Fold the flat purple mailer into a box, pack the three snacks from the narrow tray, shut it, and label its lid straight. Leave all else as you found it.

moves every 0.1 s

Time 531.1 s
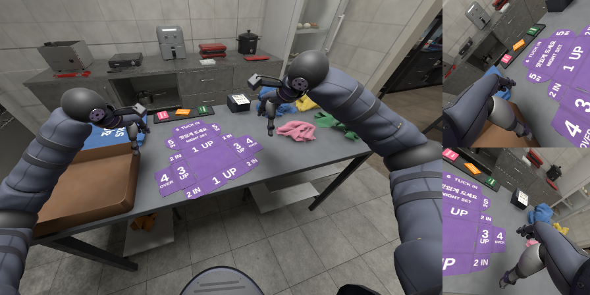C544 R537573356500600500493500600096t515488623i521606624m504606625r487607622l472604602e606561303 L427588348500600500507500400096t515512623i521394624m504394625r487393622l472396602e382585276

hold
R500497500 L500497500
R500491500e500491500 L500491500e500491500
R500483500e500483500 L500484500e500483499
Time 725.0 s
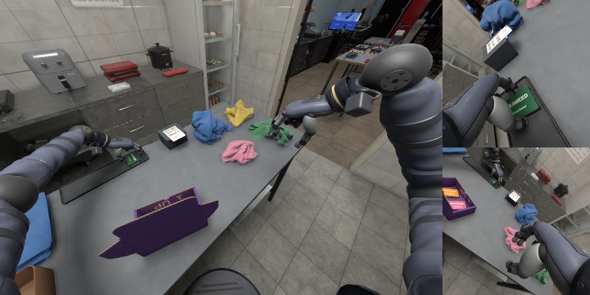C544 R546568328500600500424500565041t515519624i523575625m506575625r490541566l479539559e618573289 L387638374500600500426500432053t515489625i524421626m506421625r490460566l479461560e385572286

Lt501486499i499503500m500506499r500500497l501500497
Lt501488499
Lt501488499i500507500m500507499r500500497l501499497
Lt500489499i500508499r500500497l501500497
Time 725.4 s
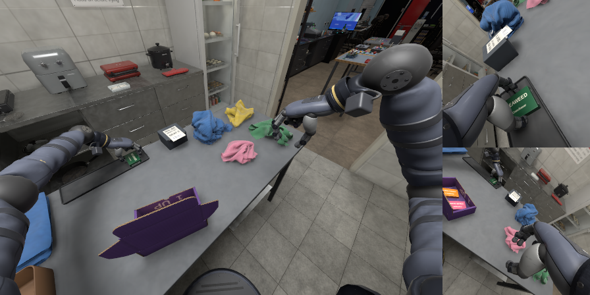C544 R546568328500600500424500565041t515519624i523575625m506575625r490541566l479539559e618573289 L387638374500600500426500432050t515486624i524421626m507421625r490460562l479460556e385572286

L501501500i500507499
L500502500r500500497l500500498
L500502500
Lr500499497l500500498
hold
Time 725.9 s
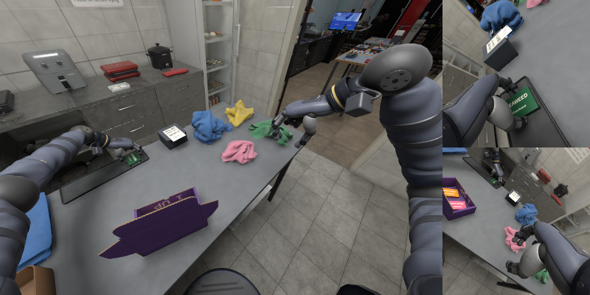C544 R546568328500600500424500565041t515519624i523575625m506575625r490541566l479539559e617573289 L387638374500600500426500432050t515487624i524422626m507422625r491460558l479460553e385573286

Ll500499498
Lr499499499
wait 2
L500485499r500499499l500499499
L500467499
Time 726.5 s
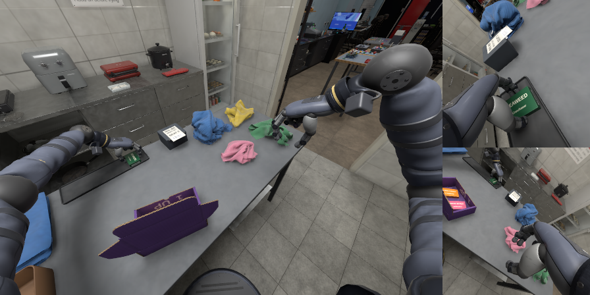C544 R546568328500600500424500565041t515519624i523575625m506575625r490541566l479539559e618573289 L387636373500600500426500432050t515487625i524422626m507422625r490459557l478459551e384571285

L500458499
L503459497
L511462490500502500500e485482487
L518467482500505499500e482483480
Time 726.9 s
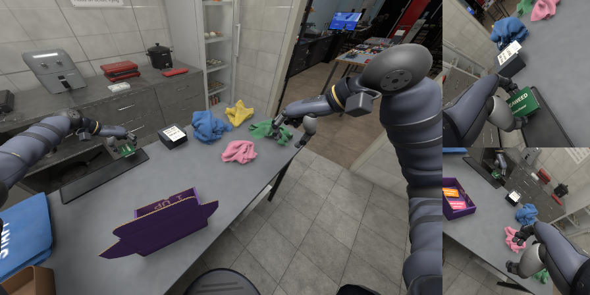C544 R546568328500600500424500565041t515519624i523575625m506575625r490541566l479539559e618573289 L389618371500600500425500433050t515487625i524422626m507422625r490458556l478458551e378564280

L525478472499507499500e481488475
L531490466499508499500
L534495464499509499500
L535497463498510498500
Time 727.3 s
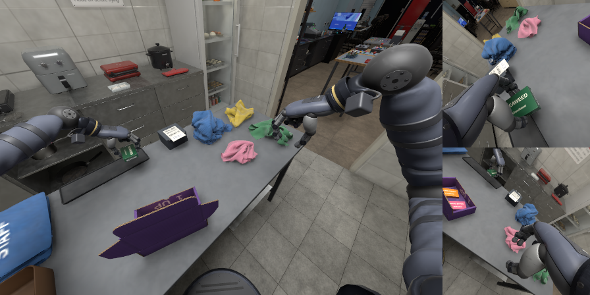C544 R546568328500600500424500565041t515519624i523575625m506575625r490541566l479539559e618573289 L402612358500600499418500443050t515487625i524422626m507422625r490458556l478458551e371560269

L535498464498510498500
L536498464499510499500t501487499m499506499r500499500
L536499463499509499500
L535500463499509498500e494497486
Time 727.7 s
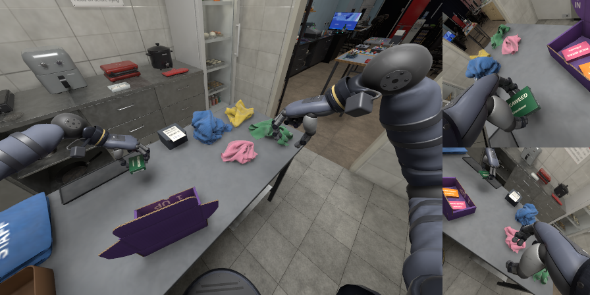C544 R546568328500600500424500565041t515519624i523575625m506575625r490541566l479539559e618573289 L418611341501600498411500455050t515487625i524422626m506422625r490457556l478458551e367560261

L534501463499510498500e496497490
L534502464499510499500e497499492
L535505464498509499500e498499495
L535506464498509499500e499501497
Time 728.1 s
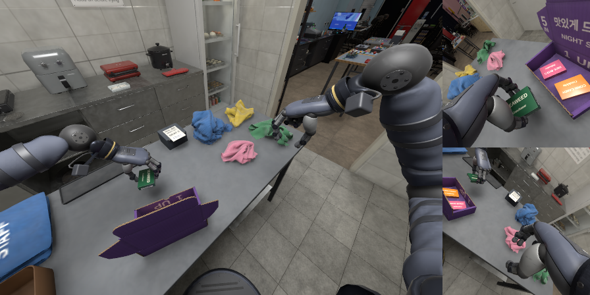C544 R546568328500600500424500565041t515519624i523575625m506575625r490541566l479539559e618573289 L433612325502600496405501469050t515487625i524422626m506422625r490457556l478458551e365559257

L535507464499509499500
L534508464499509498500
L534509464499509498500
L532508467499509499500
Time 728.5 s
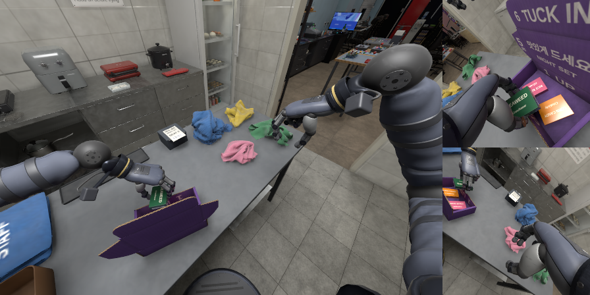C544 R546568328500600500424500565041t515519624i523575625m506575625r490541566l479539559e618573289 L449616309503600494402502482050t515487625i524422626m506422625r490457556l478458551e366561257

L519505480
L506502493
hold
hold
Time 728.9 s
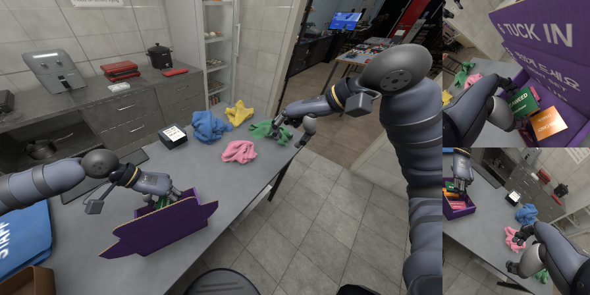C544 R546568328500600500424500565041t515519624i523575625m506575625r490541566l479539559e618573289 L454617303503600493401502487050t515487625i524422626m506422625r490457556l478458551e366562258

L500499501500501500500
hold
L501506499
L502518495499499499500
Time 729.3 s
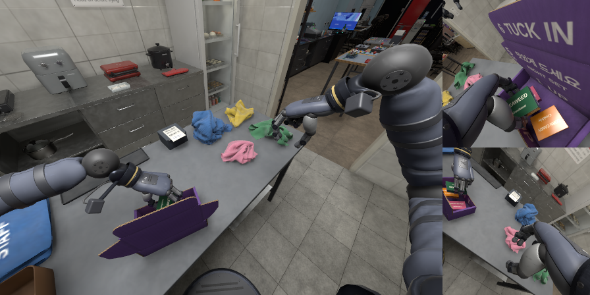C544 R546568328500600500424500565041t515519624i523575625m506575625r490541566l479539559e618573289 L454618304503600493401502487050t515487625i524422626m506422625r490457556l478458551e366562258

L502524493
L502524493
L502521495
L501517498e502503503
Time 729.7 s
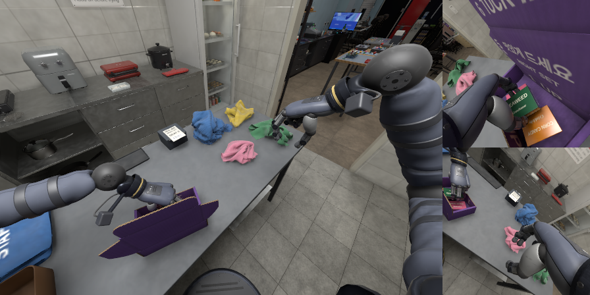C544 R546568328500600500424500565041t515519624i523575625m506575625r490541566l479539559e618573289 L455628301504600492401503487050t515487625i524422626m506422625r490457556l478458551e367566258

L500513500
L500512500
L500509499
hold
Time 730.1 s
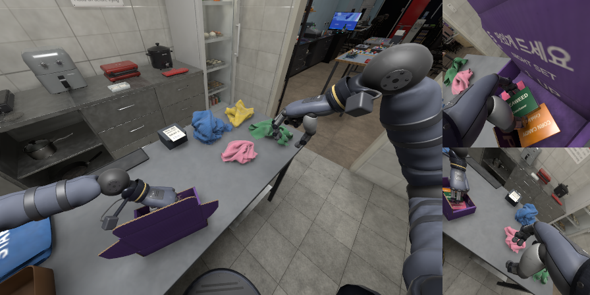C544 R546568328500600500424500565041t515519624i523575625m506575625r490541566l479539559e618573289 L455633301504600492401503486050t515487625i524422626m506422625r490457556l478458551e367567259

L500501500
L500501500499500500500
hold
hold
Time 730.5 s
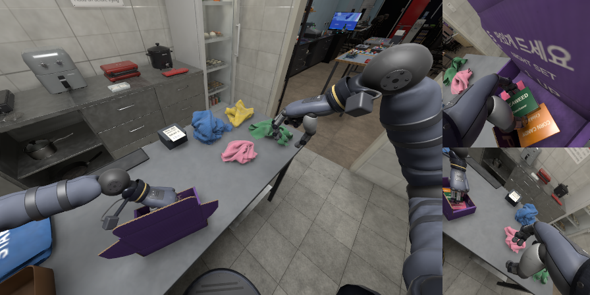C544 R546568328500600500424500565041t515519624i523575625m506575625r490541566l479539559e618573289 L455634301504600492401503486050t515487625i524422626m506422625r490457556l478458551e367567259

Lt500494500i500503500m500503500
Lt499500500i500501500m500501500
Lt500502500i500498500m500498500
Lt500503500i500497500m500497500
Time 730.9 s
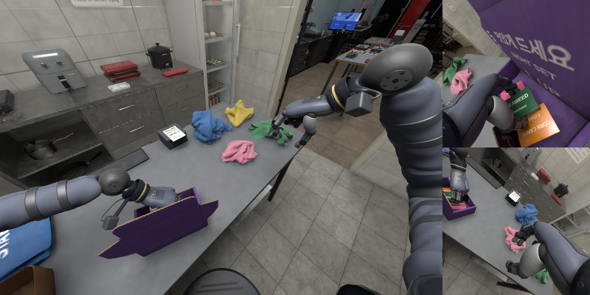C544 R546568328500600500424500565041t515519624i523575625m506575625r490541566l479539559e618573289 L455634301504600492401503486054t515489625i524420626m506420626r490457556l478458551e367567259

Lt500503500i500496500m500496500
Lt500504500i500495500m500494500r500501502l500501501
Lt500502500r500502504l501502505
Lm500497500r500501503l500501504
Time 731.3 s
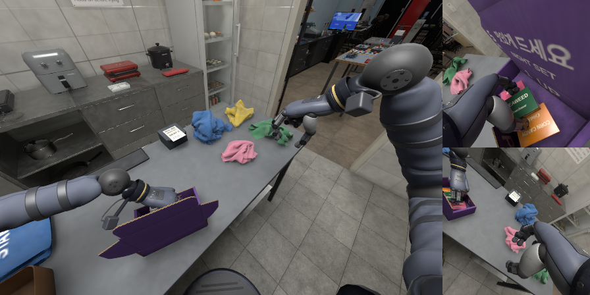C544 R546568328500600500424500565041t515519624i523575625m506575625r490541566l479539559e618573289 L455634301504600492401503486062t515492625i524415626m506414626r490459559l479460553e367567259

Lr500501506l501502504
Ll500501504
Lr500501505l501501504
hold
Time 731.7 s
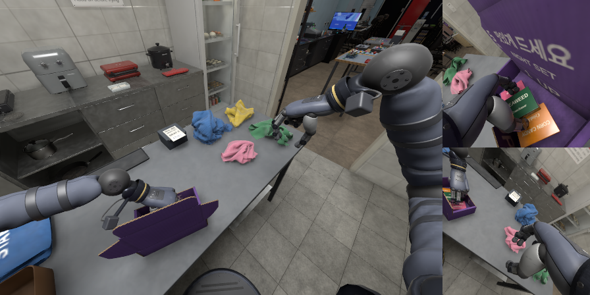C544 R546568328500600500424500565041t515519624i523575625m506575625r490541566l479539559e618573289 L455634301504600492401503486062t515492625i524415626m506414626r490460564l479461558e367567259

Lr500500502
L500495500t500493500i500508500m500509500l500500501
L500486500t500489500i500511500m500512500
L500477501t500489500i500511500m500512500
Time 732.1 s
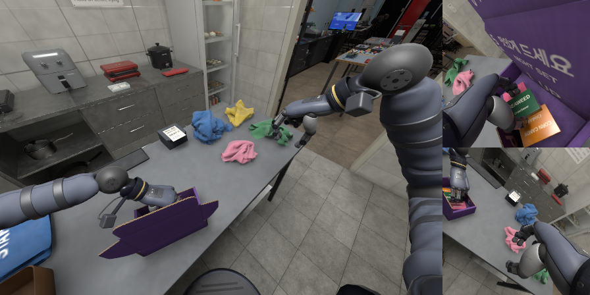C544 R546568328500600500424500565041t515519624i523575625m506575625r490541566l479539559e618573289 L455630301504600492401503487047t515485625i524423626m506423626r490459566l479461559e367566259

L499471503t500490500i500507500m500506500
L496465507500498500500t500496500i500506500m500506500
L493460511500495500500t500496500i500505500
L491458513501491501500t500499499i500502499m500502499
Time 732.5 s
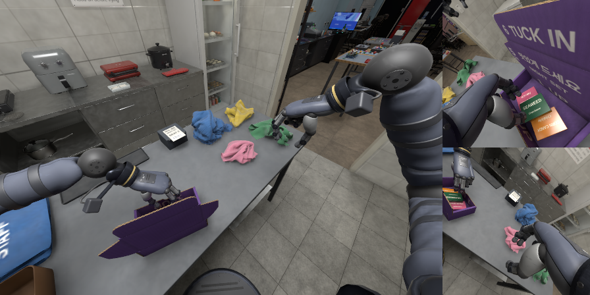C544 R546568328500600500424500565041t515519624i523575625m506575625r490541566l479539559e618573289 L453613304504600493402503481033t515478625i524430626m506430626r490459566l479461559e366561257

L489458515501487502500t500493499i499504499m500503499r500500499l500499499
L488459516501484502500t500498500i500501500m500501500r500500501l500499500e497482494
L488461516501483501500
L489462516502483501500i500499500r500500501l500500501
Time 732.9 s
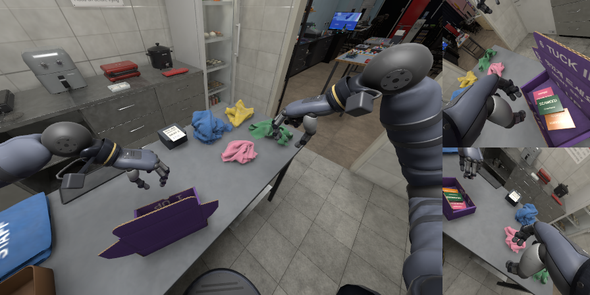C544 R546567328500600500424500565041t515519624i523575625m506575625r490541566l479539559e618573289 L447595311503600496409501458029t515475625i524432625m506431625r490459566l478460559e364554254

L489462516502482502500i500499500
L488461516502482502500
L488461515501483501500
L488461515501483501500
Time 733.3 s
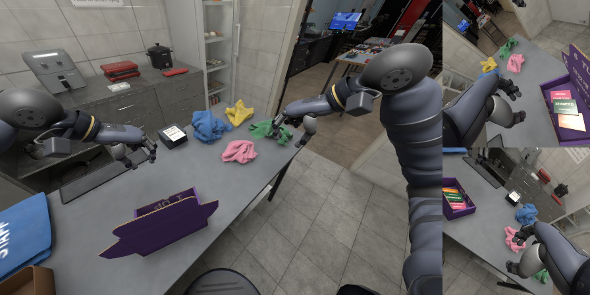C544 R546567328500600500424500565041t515519624i523575625m506575625r490541566l479539559e618573289 L442578318502600498424501435029t515476625i524431625m506431626r490459566l478461560e364550253

L489461516502483502500
L492470513501487502500
L496487506500494501500
L499498501
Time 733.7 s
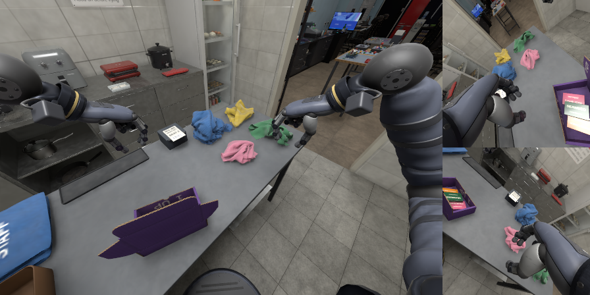C544 R546567328500600500424500565041t515519624i523575625m506575625r490541566l479539559e617573289 L439568323500600500435500424029t515476625i524431625m506431626r490459566l478461560e365546256

hold
hold
B500500505
B500500517
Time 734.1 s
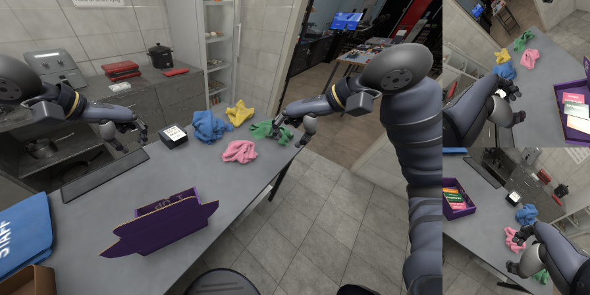C544 R546567328500600500424500565041t515519624i523575625m506575625r490541566l479539559e618573288 L439568323500600500435500424029t515476625i524431625m506431626r490459566l478461560e365546257

B500500529
L498500499 B500500531
B500500520
L501499500 B494500512
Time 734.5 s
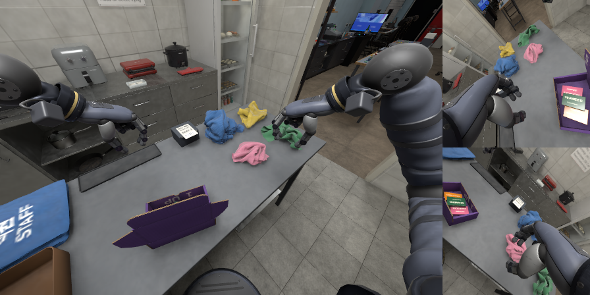C544 R546567328500600500424500565041t515519624i523575625m506575625r490541566l479539559e619573289 L439568323500600500435500424029t515476625i524431625m506431626r490459566l478461560e366546256

B482500519
L502499498 B467499537
R498497494 L498498493 B455498554
B449497561
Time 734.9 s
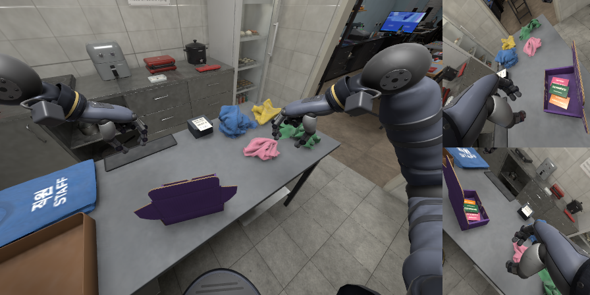C544 R546568328500600500424500565041t515519624i523575625m506575625r490541566l479539559e619573289 L439568322500600500434500424029t515476625i524431625m506431626r490459566l478461560e366546262

L497498495 B448497561
B453498554
B463498542
B477499526
